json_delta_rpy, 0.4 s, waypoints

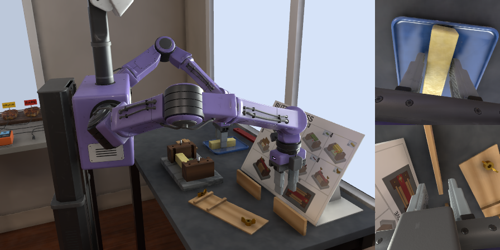R 573 -341 107, 0 0 -100, -97 -26 0, 36. L 513 236 26, 0 -1 -100, -15 99 -1, 42. Base. Camera 163 -1246 651, 13 93 -33, 99 -14 -3

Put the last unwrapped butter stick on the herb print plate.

{"right": {"position": {"x": -0.1, "y": -0.1, "z": 0.0}}, "left": {"position": {"x": -0.2, "y": -0.1, "z": -0.3}, "rotation": {"roll": 0.0, "pitch": 0.0, "yaw": -0.1}, "grip": 0.41}}
